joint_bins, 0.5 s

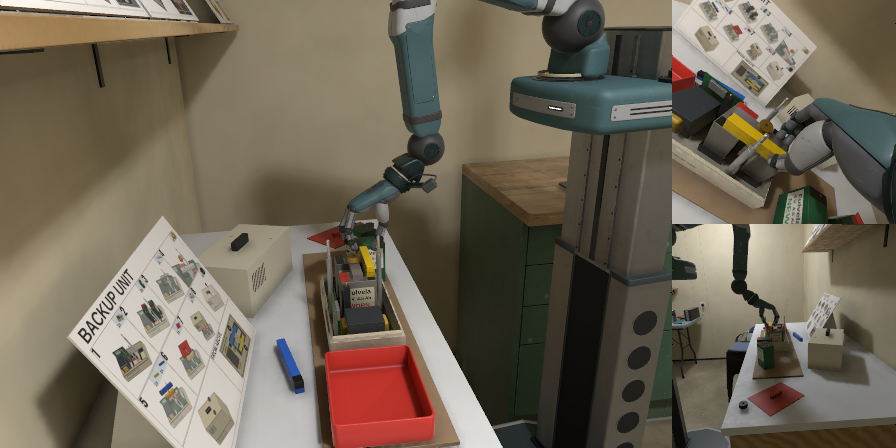R joints 3 61 127 -52 6, 504 -4 152, 13 5 -99, 98 -13 12, 26, tips 14 26 124, 21 67 125, 4 67 125. Torso joints 952. Camera 785 1007 587, -20 -92 -35, -97 23 -5

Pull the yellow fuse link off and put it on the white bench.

128 133 124 126 128 53 129 132 128 128 125 128 128 125 128 128
